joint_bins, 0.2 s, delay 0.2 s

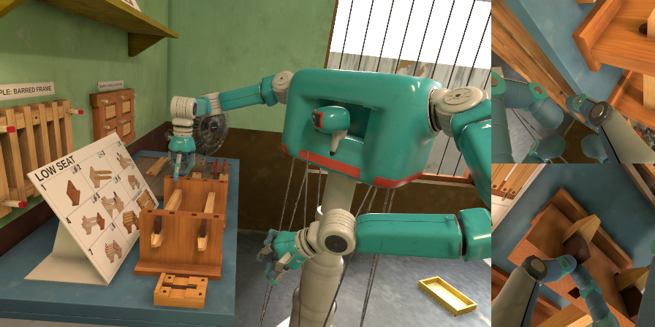R joints 39 61 -40 107 -108 94 84, 427 -337 167, 2 2 -100, -77 64 0, 0, tips 0 -6 123, 86 0 116, 0 6 122, -87 0 116. L joints 47 46 -75 100 -106 27 26, 430 70 80, 20 -71 -68, 81 -27 52, 6, tips 0 0 123, 19 0 91, 0 -19 91, -19 0 91. Torso joints 592. Base. Camera 866 456 505, -64 -70 -31, -76 65 10

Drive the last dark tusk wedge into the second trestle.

131 132 132 135 132 132 132 0 128 128 128 127 128 129 128 128 128 129 128 129 127 129 128 131 125 128 130 11 128 128 128 128 128 128 128 128 128 128 128 128 128 128 128 128
